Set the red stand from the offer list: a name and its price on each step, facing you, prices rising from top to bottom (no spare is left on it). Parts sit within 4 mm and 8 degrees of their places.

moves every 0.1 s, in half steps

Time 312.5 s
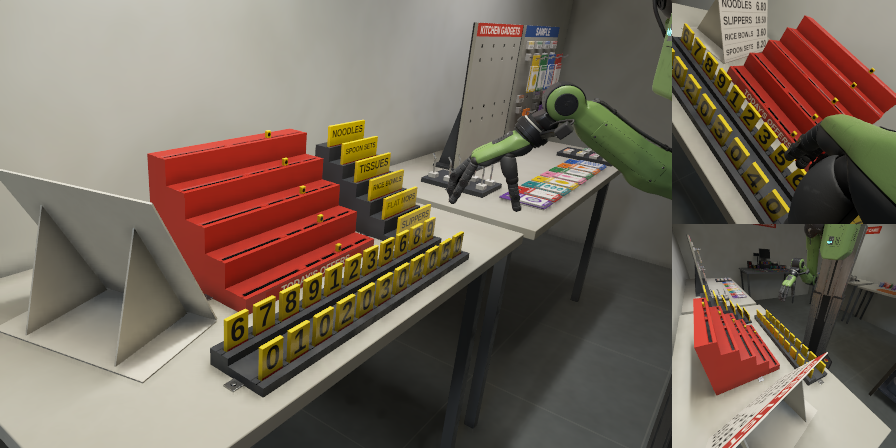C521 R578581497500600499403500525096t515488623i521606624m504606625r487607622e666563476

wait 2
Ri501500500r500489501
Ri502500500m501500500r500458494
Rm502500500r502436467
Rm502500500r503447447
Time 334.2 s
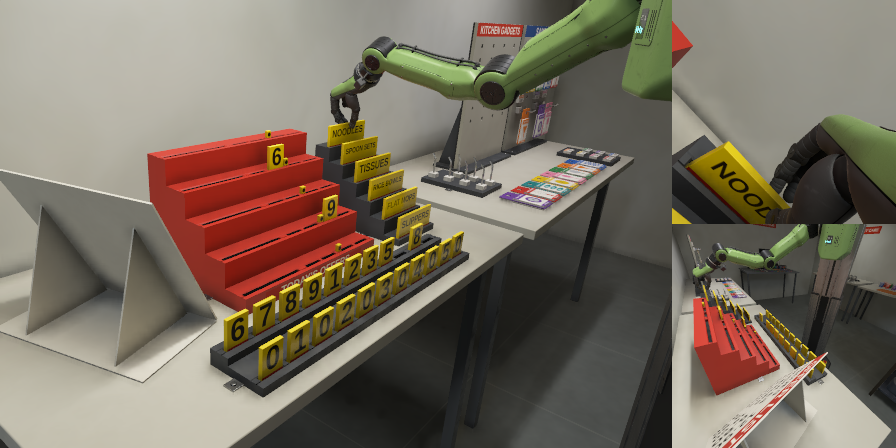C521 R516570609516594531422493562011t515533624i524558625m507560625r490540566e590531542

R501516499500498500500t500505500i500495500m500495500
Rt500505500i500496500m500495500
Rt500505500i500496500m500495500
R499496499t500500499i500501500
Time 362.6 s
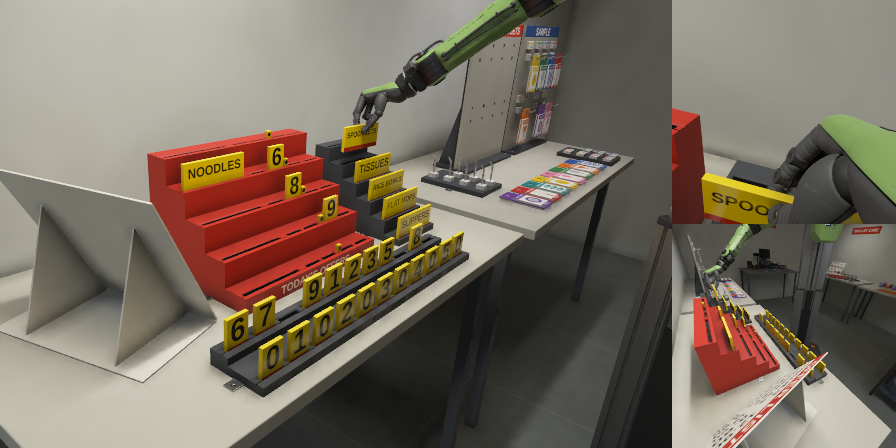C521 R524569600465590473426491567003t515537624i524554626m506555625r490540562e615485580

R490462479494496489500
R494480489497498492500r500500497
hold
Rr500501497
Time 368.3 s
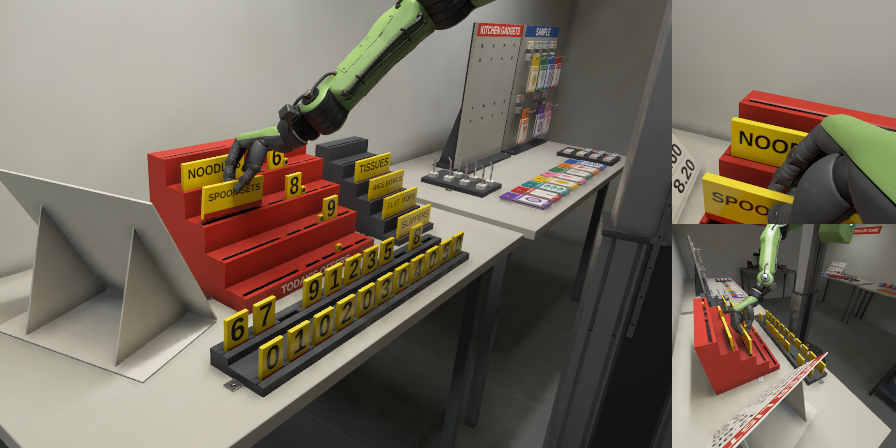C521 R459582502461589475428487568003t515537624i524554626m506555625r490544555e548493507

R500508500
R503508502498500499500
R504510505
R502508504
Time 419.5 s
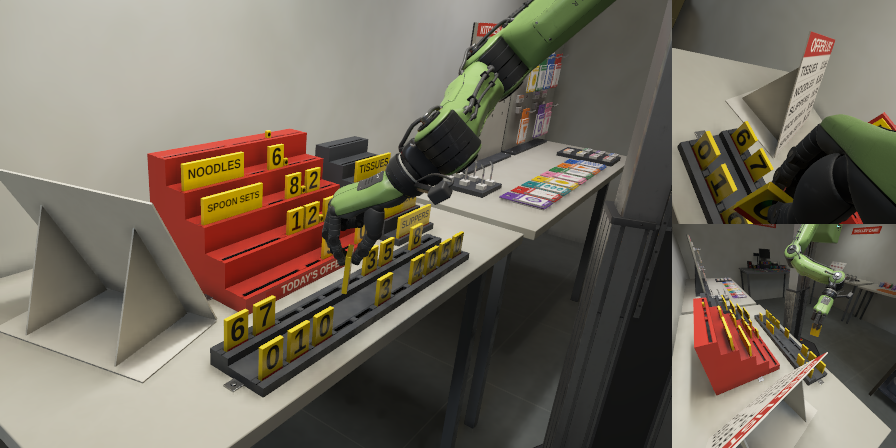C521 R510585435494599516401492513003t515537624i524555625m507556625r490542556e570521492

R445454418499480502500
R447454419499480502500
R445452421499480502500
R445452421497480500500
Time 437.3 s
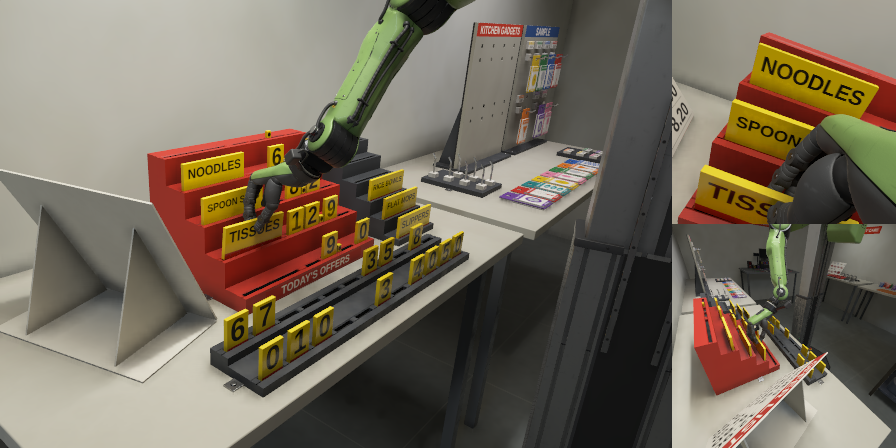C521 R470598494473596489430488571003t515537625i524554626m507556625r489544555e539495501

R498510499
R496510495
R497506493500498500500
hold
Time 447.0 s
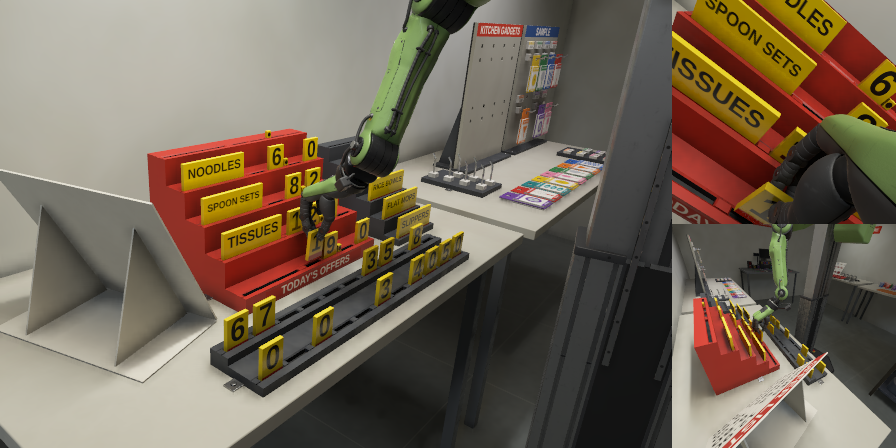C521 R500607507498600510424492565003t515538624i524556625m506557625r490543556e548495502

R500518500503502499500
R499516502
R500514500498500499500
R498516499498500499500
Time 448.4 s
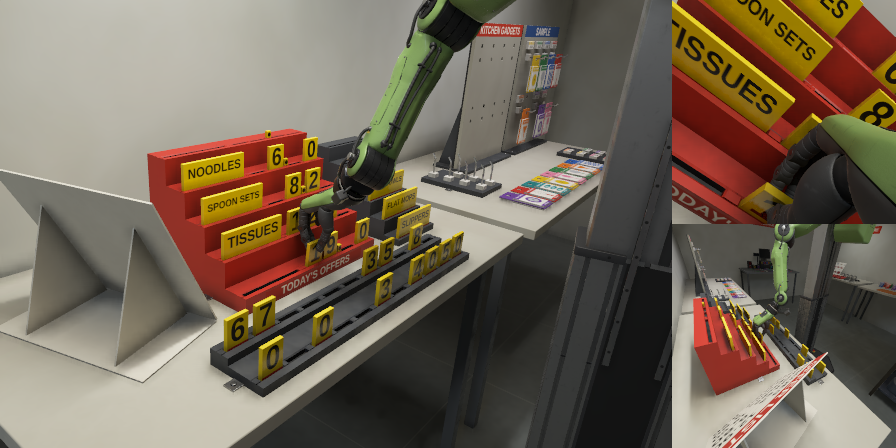C521 R499613507499600510425493565007t515535624i524558625m506558625r490543556e551502500

Rt500495500i500505500m500505500r500499502
R500498500i500504500r500499505
Rr500497507
Rr500498506
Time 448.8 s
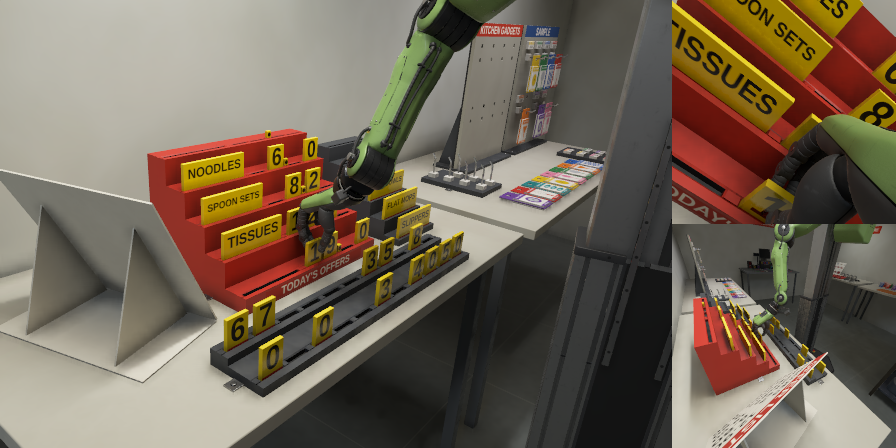C521 R499613507499600510425493565017t515531624i524563625m506563625r490541561e551502500

Rr500499505
hold
hold
R500490500r500500501
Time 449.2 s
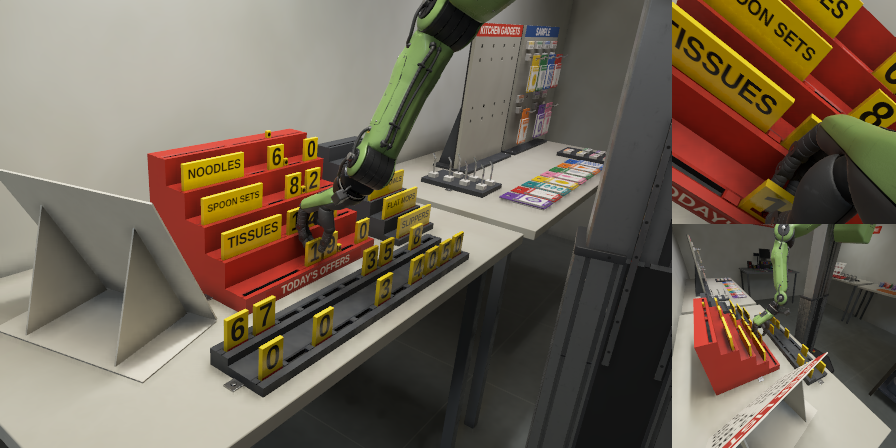C521 R499613507499600510425493565017t515531624i524563625m506563625r490540565e551502500

R502472501501498503500
R502464489
R504468470503496502500
R504478444506496501500
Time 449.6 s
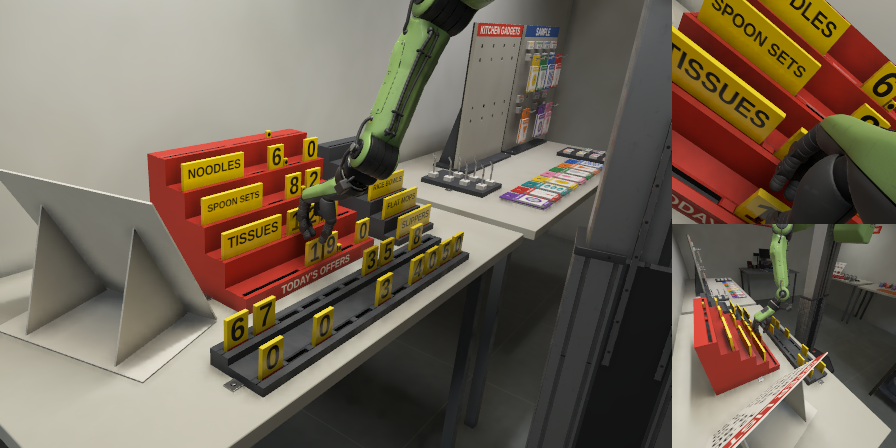C521 R499606505497599511424491564017t515531624i524563625m506563625r490540566e548495502

R504490420506496501500
R507500404505496499500
R508504397505496496500
R509506396506498494500
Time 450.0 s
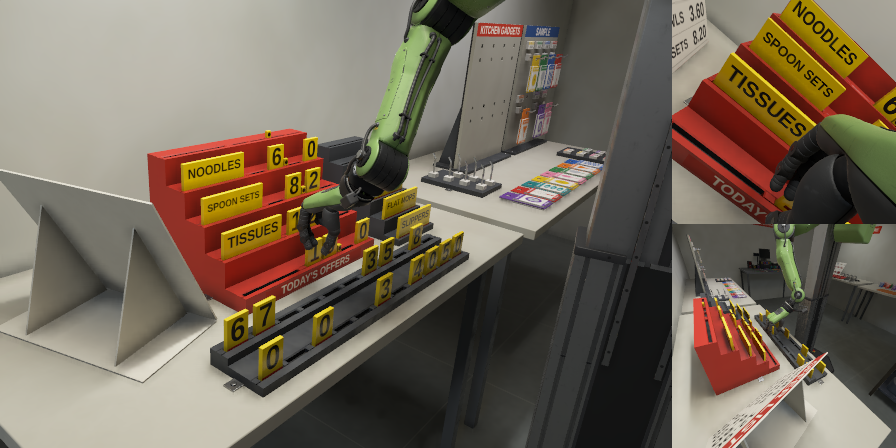C521 R501605486497599515422489561017t515531624i524563625m506563625r490540566e548501499

R509506396506500494500
R508506395505500491500
R508504395503500490500
R507502399504500489500
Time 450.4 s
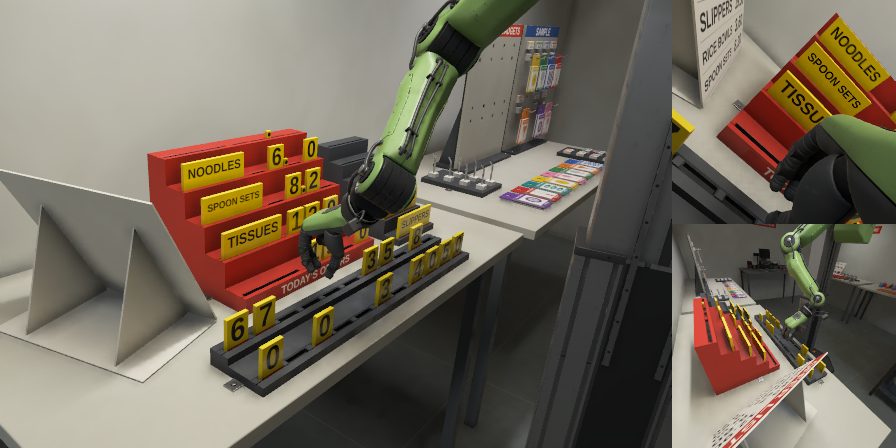C521 R502606464503598519421491561017t515531624i524563625m506563625r490540566e550514489

R507500404503502488500
R506500417502502489500
R503498437501502491500
R502500462501500494500
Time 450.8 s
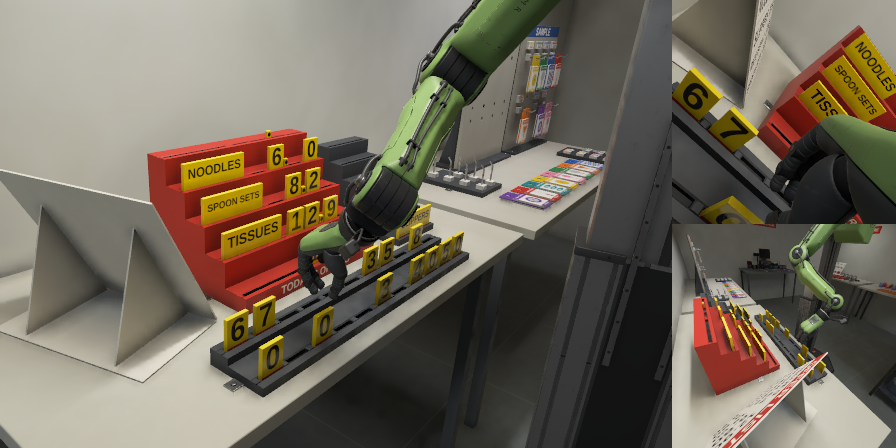C521 R504606447511597521421496562017t515531624i524563625m506563625r490540566e551523478

R503500483
hold
hold
hold
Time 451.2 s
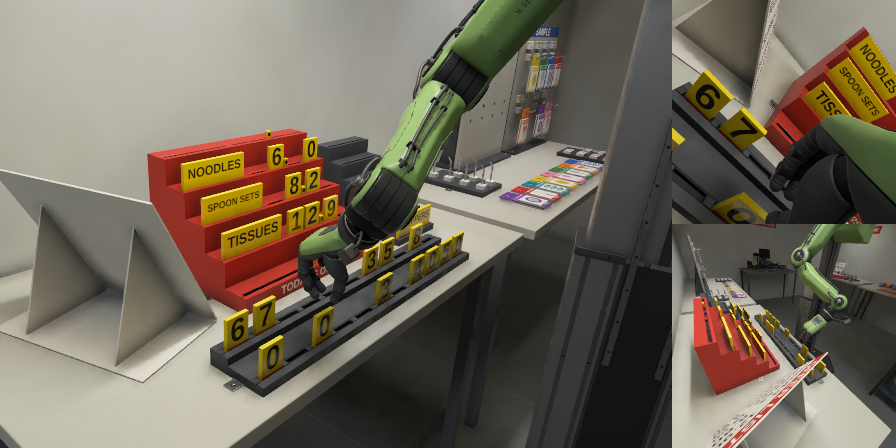C521 R504606445513597521421497561017t515531624i524563625m506563625r490540566e551525476

R499514502497500501500
R497528501496500500500
R497536501494502499500
R500540500495504497500t500504500i500496500m500496500
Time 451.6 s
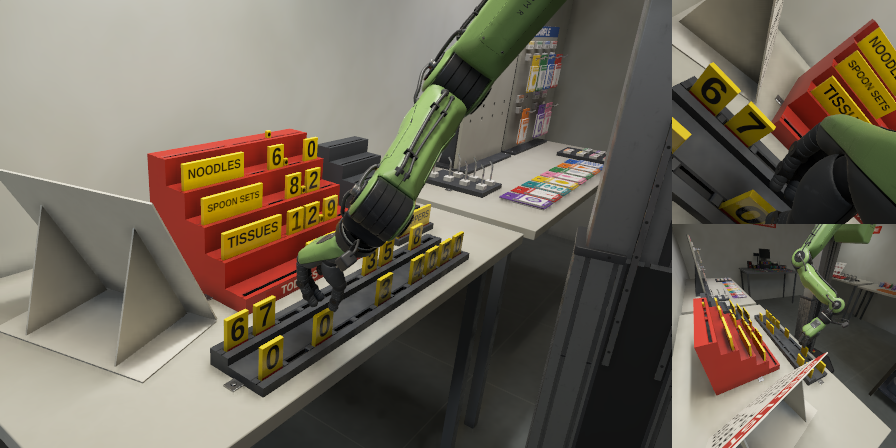C521 R504611445513597518422499562017t515531624i524563625m506563625r490540566e552526475

R502536501t500505500i500495500m500495500
R500528500497502498500t500505500i500495500m500495500
R500514500498502499500t500505500i500495500m500495500
R500504500t500505500i500495500m500495500
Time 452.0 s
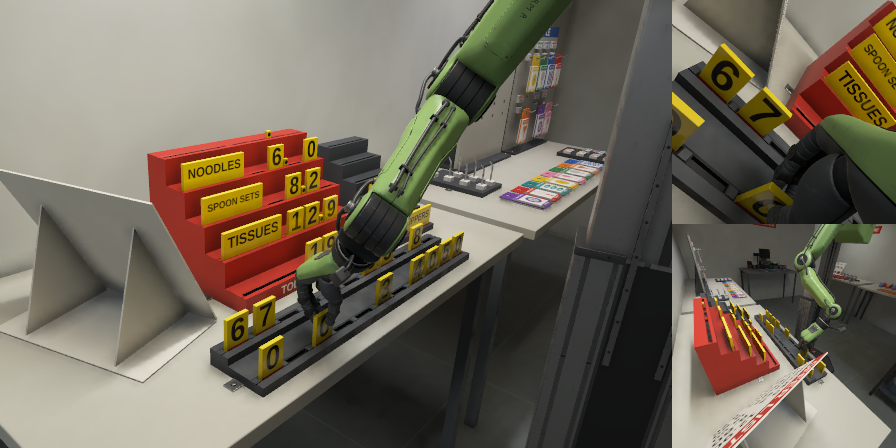C521 R504617445516598516423502564007t515536625i524558626m507558625r490540566e553528471

Rt500503500i500494500m500495500
R500496500t501504498i499498499m500499499
R500482500502498501500t501510496i498497498m499497498r500500498
R498466499502494504500t502516494i498495497m499495497r500500497
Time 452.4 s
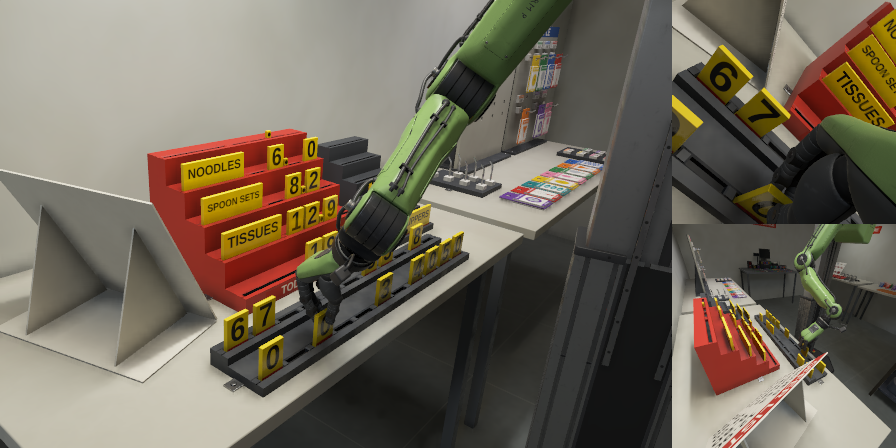C521 R504615445515597516423501563005t515536624i524556626m507556625r490540566e553528472

R490458489501484503500i498493497m499494497
R481458477499474502500r500500497
R472460469498468499500r500500497
R468464464497466501500
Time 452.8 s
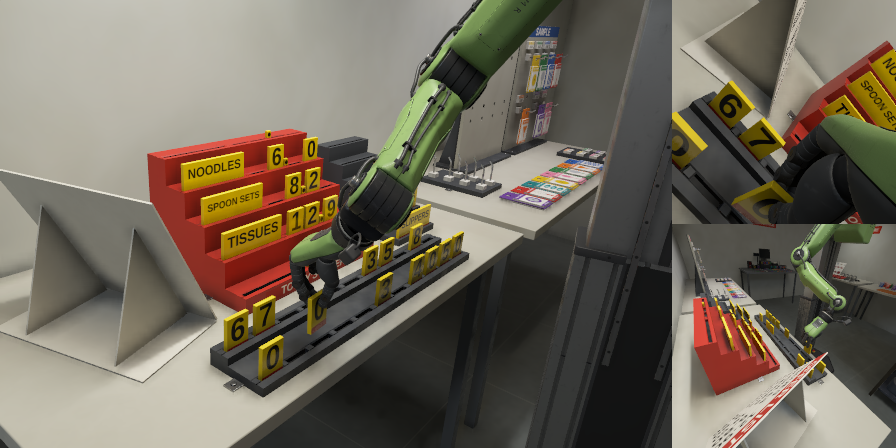C521 R501608442512598518415500552003t515538624i523556625m506556625r490540562e550524476

R468466464497464501500r500500497
R470468465499464502500
R471470464500464500500r500501497
R469470463499462502500
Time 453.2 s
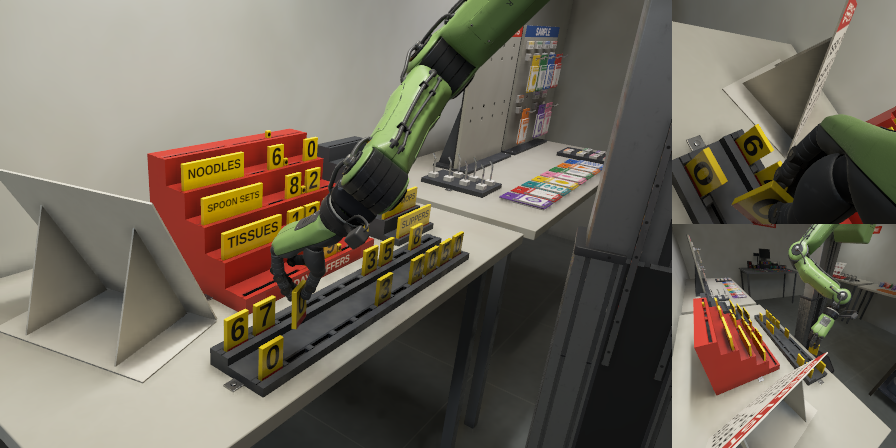C521 R493600433506598520403501525003t515538624i523556625m506556625r490540559e545520478

R465472460499462502500
R465476460501464503500t501513496r500501498
R465478460501464503500
R467480461502464504500
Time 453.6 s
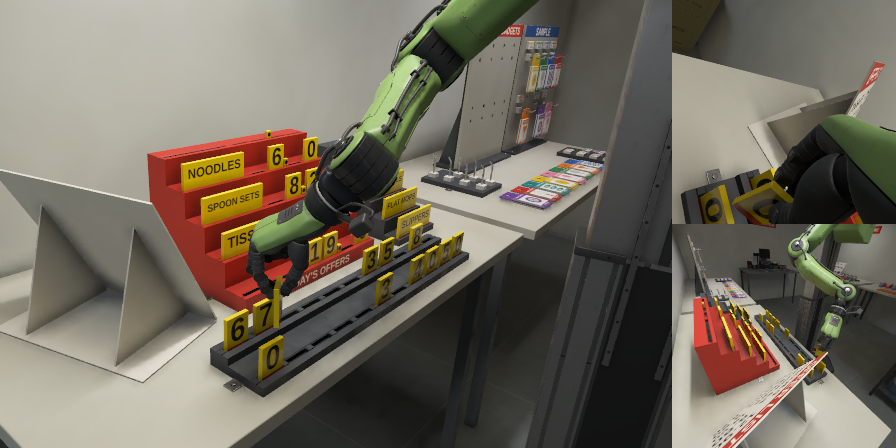C521 R487595426499598521400499501003t515538624i523556625m506556625r490542557e540517478

R469480463501466505500r500502499
R471482464501468505500
R475486471501474505500
R484490481502482504500
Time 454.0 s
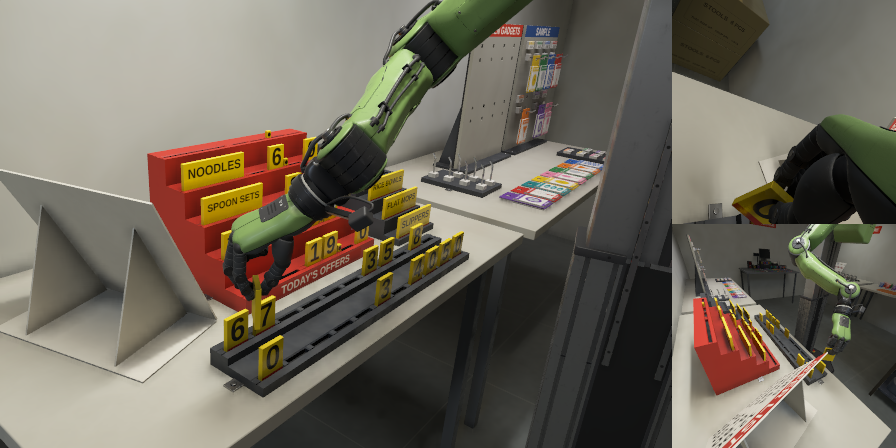C521 R479591418490597521403496475003t514538624i523556625m506556625r490544555e537515476

R492494490
R498496496
hold
hold
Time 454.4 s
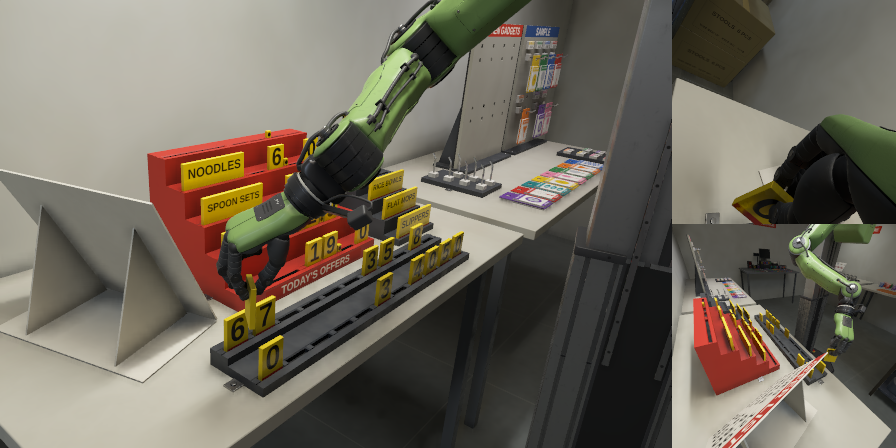C521 R478590416489597521404495472003t514538624i523556625m506556625r490544555e537515476

hold
B501500495
B502500486
R500500500500498500500 B503500475
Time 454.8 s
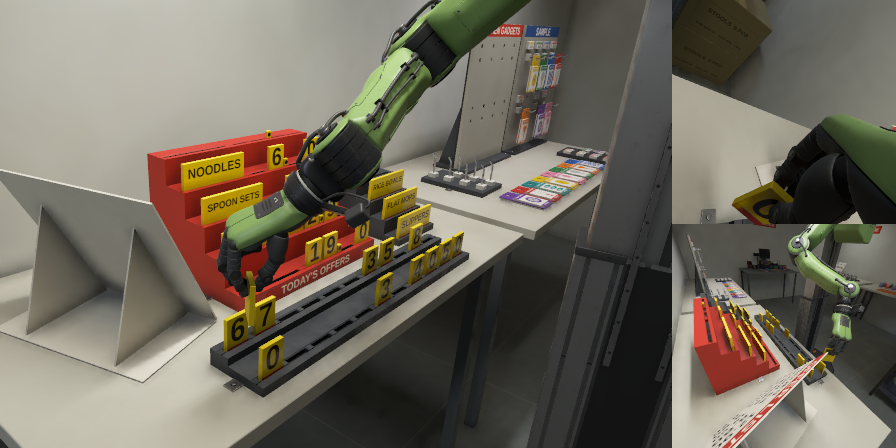C521 R478590418489597521404495473003t514538624i523556625m506556625r490544555e537515477

R501500503 B503500465
B505500456
R501500503 B506500448
R500500500500502500500 B507500440
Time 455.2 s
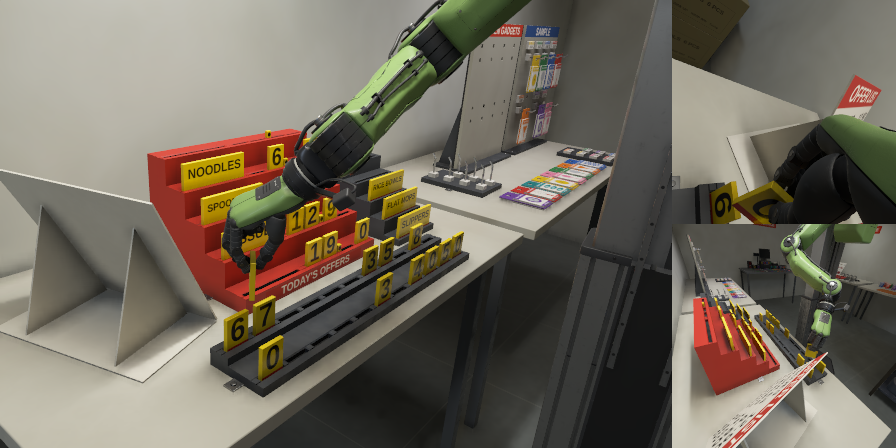C521 R476590436491597522401495484003t514538624i523556625m506556625r490544555e542515486

R500500500 B507500433
B508499428
R501500503 B509499423
B510499419
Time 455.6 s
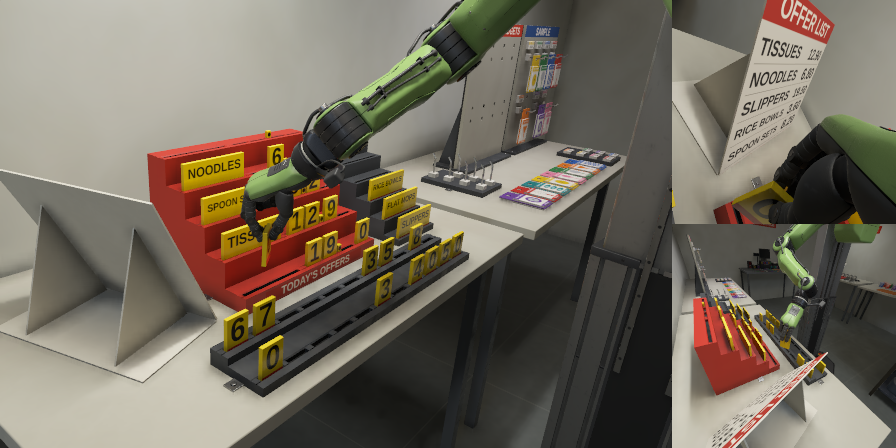C521 R479590469497597524401495509003t514538624i523556625m506556625r490544555e554515501

B510499417
B510499416
B509499417
Rt500513496m500493497 B509499419
